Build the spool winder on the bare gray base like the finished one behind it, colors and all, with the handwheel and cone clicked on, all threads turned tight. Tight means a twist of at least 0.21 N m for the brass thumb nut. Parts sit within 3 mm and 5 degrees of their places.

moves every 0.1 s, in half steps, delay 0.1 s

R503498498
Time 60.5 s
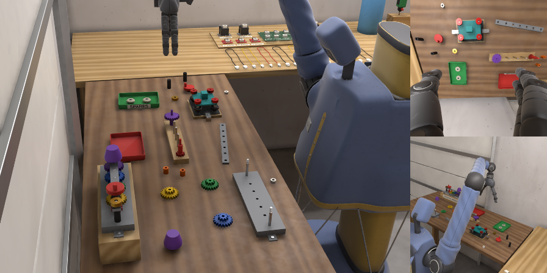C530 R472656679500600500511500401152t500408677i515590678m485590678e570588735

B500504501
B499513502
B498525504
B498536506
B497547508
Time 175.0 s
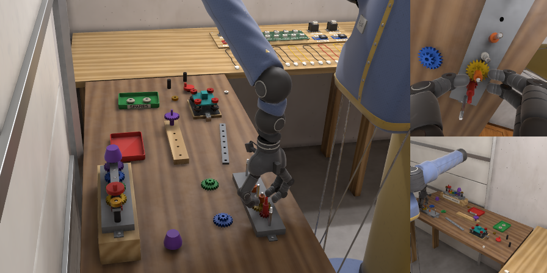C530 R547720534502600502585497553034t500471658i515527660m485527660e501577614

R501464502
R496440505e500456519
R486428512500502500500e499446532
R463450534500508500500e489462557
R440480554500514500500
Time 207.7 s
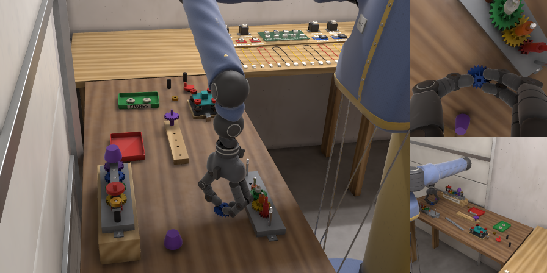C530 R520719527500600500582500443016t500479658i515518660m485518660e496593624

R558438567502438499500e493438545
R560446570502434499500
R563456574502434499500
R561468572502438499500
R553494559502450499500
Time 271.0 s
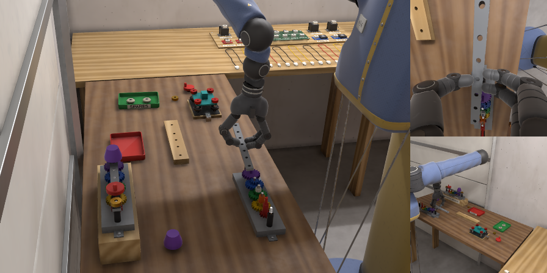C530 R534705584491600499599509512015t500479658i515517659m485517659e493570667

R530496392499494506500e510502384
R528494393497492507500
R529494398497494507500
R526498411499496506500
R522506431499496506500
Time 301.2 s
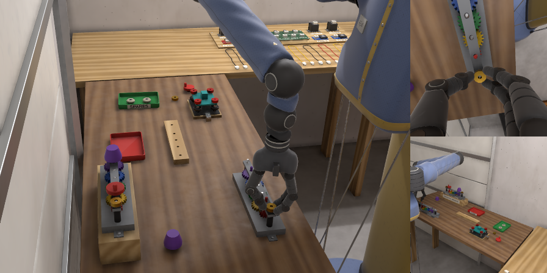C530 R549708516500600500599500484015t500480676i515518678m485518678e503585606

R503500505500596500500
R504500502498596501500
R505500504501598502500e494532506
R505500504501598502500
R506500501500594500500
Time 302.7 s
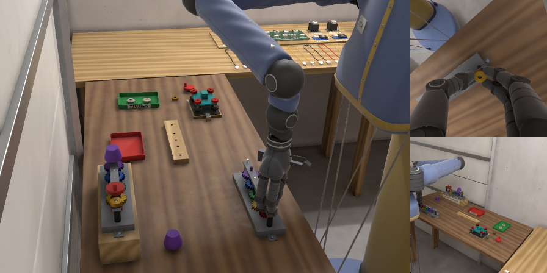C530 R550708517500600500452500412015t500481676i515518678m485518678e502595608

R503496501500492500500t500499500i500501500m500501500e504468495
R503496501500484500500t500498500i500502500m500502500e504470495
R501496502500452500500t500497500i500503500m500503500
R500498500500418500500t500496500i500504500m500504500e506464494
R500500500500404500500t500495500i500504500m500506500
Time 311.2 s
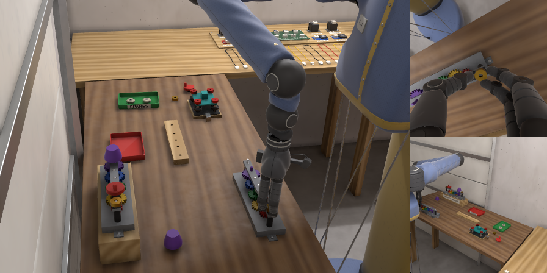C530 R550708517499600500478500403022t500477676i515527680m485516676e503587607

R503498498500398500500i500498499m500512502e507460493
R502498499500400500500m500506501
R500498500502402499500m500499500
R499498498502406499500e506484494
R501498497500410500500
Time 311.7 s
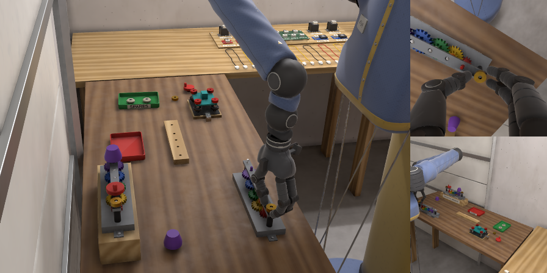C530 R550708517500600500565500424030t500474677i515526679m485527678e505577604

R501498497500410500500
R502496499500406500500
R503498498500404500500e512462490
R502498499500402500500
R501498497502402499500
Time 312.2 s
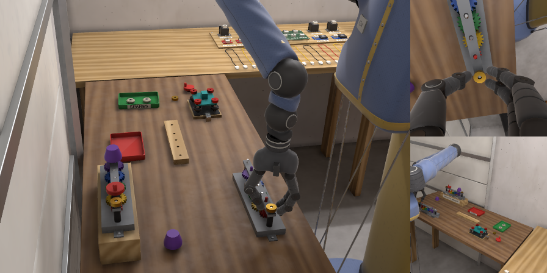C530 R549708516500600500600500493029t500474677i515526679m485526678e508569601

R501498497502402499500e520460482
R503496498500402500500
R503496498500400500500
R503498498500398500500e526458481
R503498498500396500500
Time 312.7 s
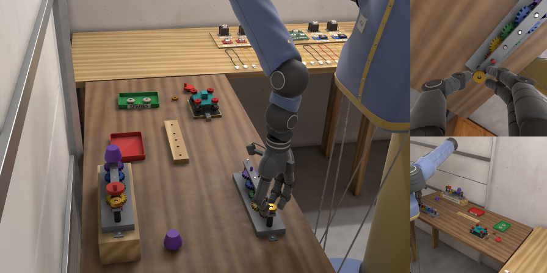C530 R550708516500600500557500582029t500474677i515526679m485526678e513558596

R503496501500396500500
R504496499500398500500e528458481
R504498502502400499500
R504498502502406499500e530462480
R503498501499414498500e518480488
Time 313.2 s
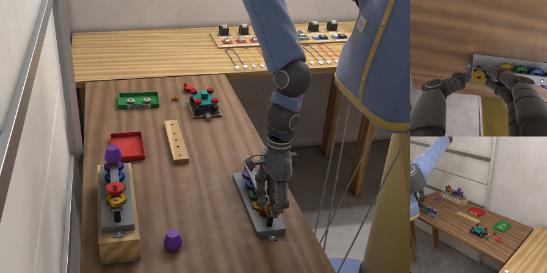C530 R550708516500600500466499594029t500474677i515526679m485526678e522546590

R503498501500418500500e502496499
R504498502500418500500e490510507
R504498502500418500500
R504498502500418500500e496502505
R504496502502416499500e495506503
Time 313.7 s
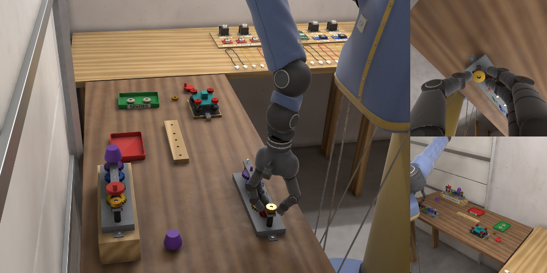C530 R550709516500600500413500549029t500474677i515526679m485526678e525542588

R502498503502416499500e498502501
R501498502500418500500e495504503
R503498501500426500500
R501498502500456500500
hold
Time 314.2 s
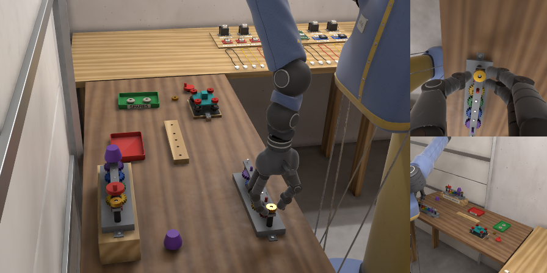C530 R551708516500600500404500471029t500474677i515526679m485526678e525542588

hold
Rt500501500i500498500
R502498499500504500500t500505500i500494500m500495500e487516509
R502500499500508500500e477528515
R503500501500512500500t500505500i500494499m500495500e473530517
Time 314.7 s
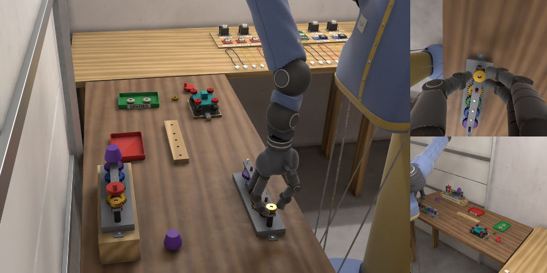C530 R551709516500600500404500471024t500477677i515522679m485523678e525542588

R501498502500522500500t500505500i500494499m500495500e475530516
R503498501500554500500t500500499i500499500m500495500
R502498499501584502500m500495500
R502500499501600502500t500502499i500498499m500499500
R502500499498602501500t500507498i500495498m500498499
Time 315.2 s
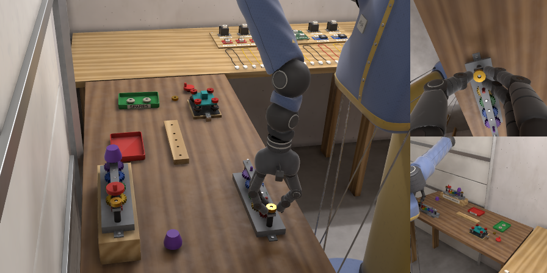C530 R550709516500600500402500520019t500477676i515520679m485518678e518551593

R502500499498602501500t500511497i500493497m500496498
R502500499500602500500t500512496i500492497m500494497
R502498499500604500500
R500498500499602503500m500494498e481542515
R498498501501600502500
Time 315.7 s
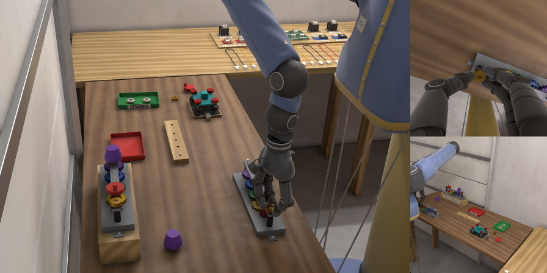C530 R550709516501600500452500588016t500480676i515519678m485517678e510564599

R500498500500600500500
R499500503498598501500
R499498503501596502500e485538514
R499498503501594502500e491526508
R499498503501590502500e494514506
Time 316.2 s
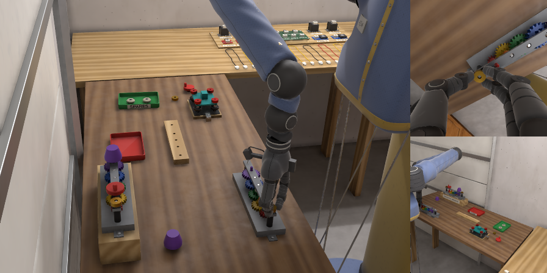C530 R550709515500600500550500587016t500480676i515518678m485517678e506576603

R501500504500588500500
R501500504500592500500e492528510
R501498504500596500500
R502498503501598502500
R503500505501598502500
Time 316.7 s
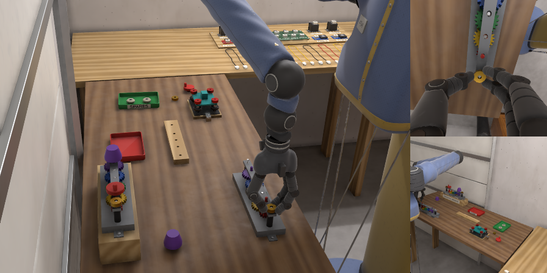C530 R549709516500600500598500518015t500480676i515518677m485518678e504582605

R503500505498598501500
R503500505498598501500e491534515
R504498502500598500500i500495499m500491497
R504498502501596502500
R506498501501598502500
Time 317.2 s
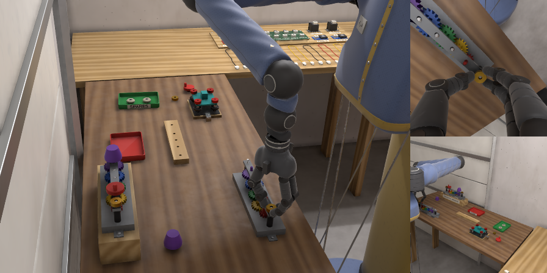C530 R549709516500600499573500432016t500480676i515519678m485519678e502592608

R510500505500598500500i500490497m500494498
R519500507501596497500
R527500509499592496500e499508498
R536500508499590496500e501494494
R543500503498588494500
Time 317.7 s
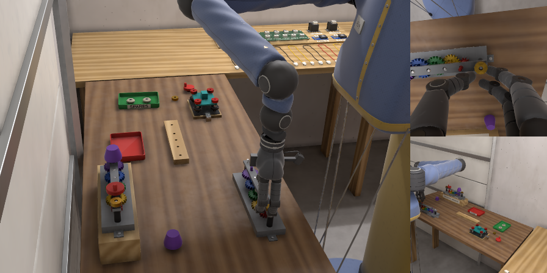C530 R545709517497600500496499400010t500485675i515524680m485511676e501597610

R525498498499580496500
R511500495501548497500i500488496
R508502495501518497500i500486496e502470492
Re500466493
hold
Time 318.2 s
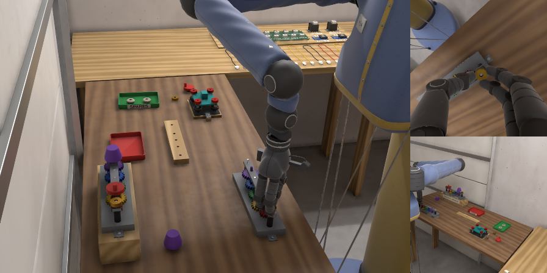C530 R549709518499600500451500413013t500483675i515524680m485512676e501597609

R508500495t500505498i500491497m500499500
R508498495499494498500t500502499i500497499m500499500
R508496495500492500500t500499500i500501500m500501500e503476493
R508498495500490500500t500498500i500502500m500503500e505460490
R508498495500480500500t500497500i500503500m500504500e505464492
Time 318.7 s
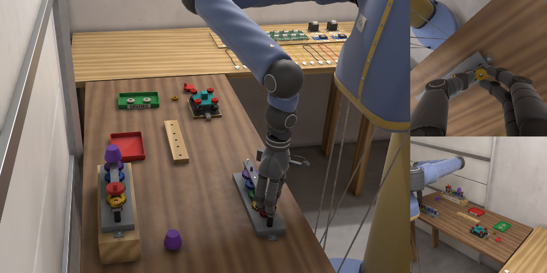C530 R549709518500600500453500412014t500482675i515525680m485512676e502593608

R507496496499448498500t500496500i500504500m500507501e506468494
R505498497501416497500t500494500i500502499m500511501e506466494
R505496497502400499500t500495501i500499499m500512502
R503498498500398500500i500498499m500510502
R501498497500400500500i500498499m500505501e507464493
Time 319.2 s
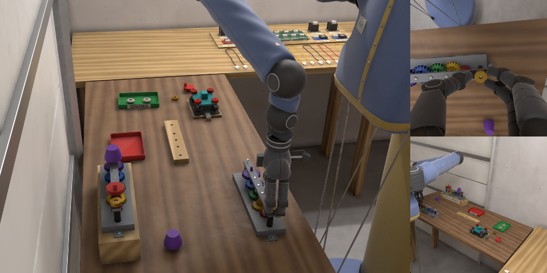C530 R550709517500600500515500401029t500475676i515527679m485525677e503583606

R499498498502400499500m500500501
R499498498502406499500t500499500m500497500e506478494
R502498499500410500500i500499500
R502498499500410500500
R501496497500408500500
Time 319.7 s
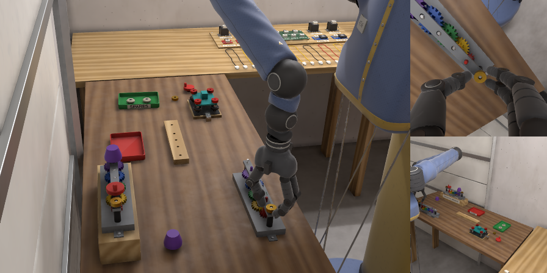C530 R549709517500600500587500450030t500474676i515525678m485525678e506575603

R501498497500404500500
R502498499502402499500e514462488
R503498498502402499500
R502498496500402500500e517458486
R503496498500402500500
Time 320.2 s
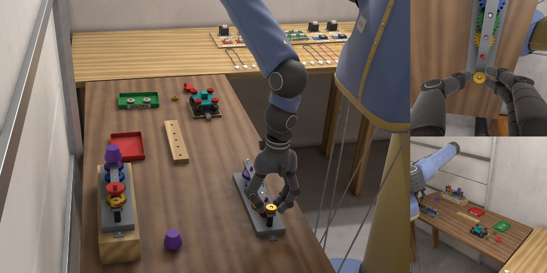C530 R550709516500600500592500538029t500473676i515525678m485525678e510565600

R502496499500402500500
R503498498500400500500e522460483
R503498498502398499500
R503498501502398499500e529458479
R504498499500398500500
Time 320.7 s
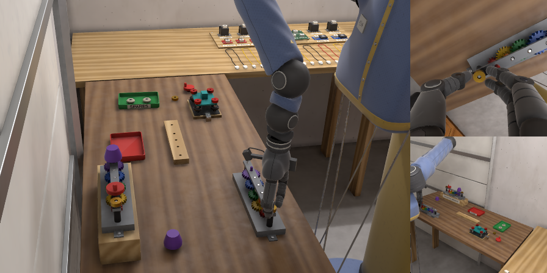C530 R550709516500600501523500597029t500473676i515525678m485525678e516554594

R503496501500398500500
R503496501500406500500e528464481
R504498502500414500500
R502498503502416499500e512484492
R504498502502418499500e490510507
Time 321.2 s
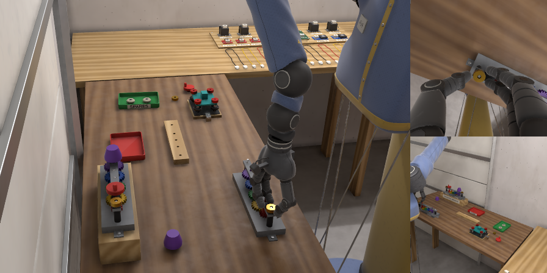C530 R550709516499600500439499579029t500473676i515525678m485525678e525543588

R504498502499418498500e491508508
R502498503499418498500e501498502
R501496502500418500500e497502502
R504498502500418500500
R504498502500418500500e495506503
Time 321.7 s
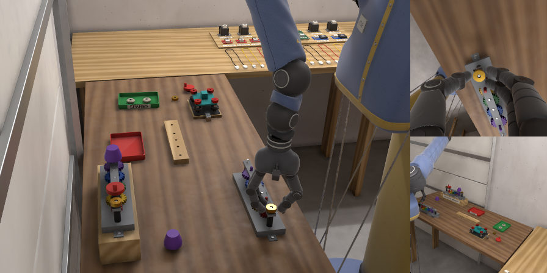C530 R551709516500600500401500514029t500473676i515525678m485525678e525543588

R501498502501422502500e493508504
R501500502500452500500
R500498500500484500500
hold
hold
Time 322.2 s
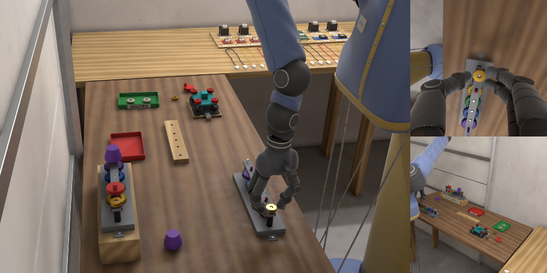C530 R550709516500600500405500469029t500473676i515525678m485525678e525542588

R503498501500504500500t500504500i500495500m500495500e490512507
R503498501500508500500e480524513
R503500501500512500500t500504500i500494500m500495500e475530516
R500498500500522500500t500504500i500494500m500495500e475532516
R502498499500552500500t500504500i500499500m500495500
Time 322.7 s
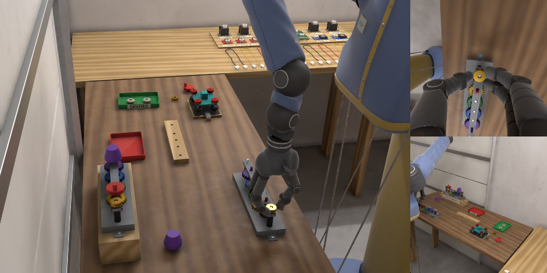C530 R551709516500600500403500476020t500477676i515520678m485520678e522546591

R504498499500582500500t500499500m500495500
R503500501500596500500t500502499i500497499m500499499
R502500499500600500500t500505498i500493498m500496498
R502500499501600502500t500510497i500491497m500494498
R502500499499600503500t500511497i500490497m500493498
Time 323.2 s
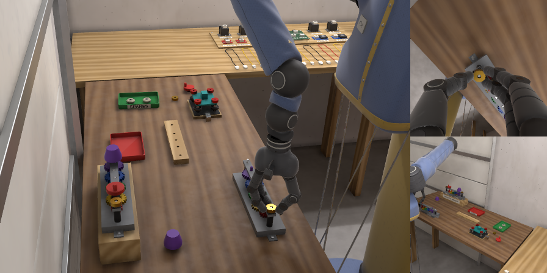C530 R550709516501600500415501553018t500478676i515518678m485517678e514557596

R502500499498600501500i500491497m500494498
R500500500500600500500e481540515
R500500500500600500500
R500500500501600502500t500510496i500492497
R500500500501598502500
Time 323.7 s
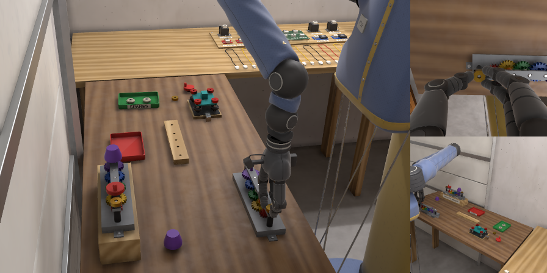C530 R550709516500600500493500600016t500479677i515517678m485516678e508568600

R500500500500594500500
R499500503498590501500e487532516
R499500503499592503500e494516506
R499500503501596502500
R503500501500598500500i500495499m500491497e490534511
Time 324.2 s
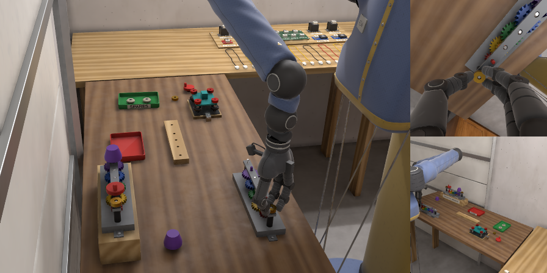C530 R549709516500600500573500569016t500479676i515515677m485519678e505577604

R503500501498600501500i500497499m500489496
R503498501500600500500
R503498501500598500500
R503498501500598500500i500500501m500488496e495536508
R503498498499596503500
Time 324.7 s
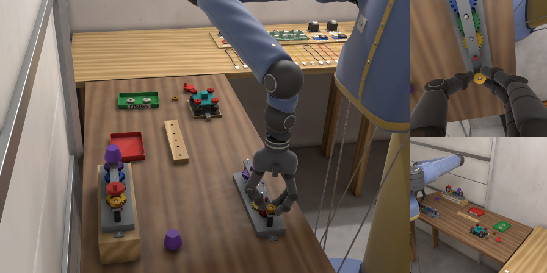C530 R549709517501600500599499483014t500480676i515512676m485521679e502587607

R502498496499596503500
R501500497500596500500
R499500496498596501500t500507498i500504501e495530508
R498500494499586503500
R497500495501550502500t500507498i500503501m500481494
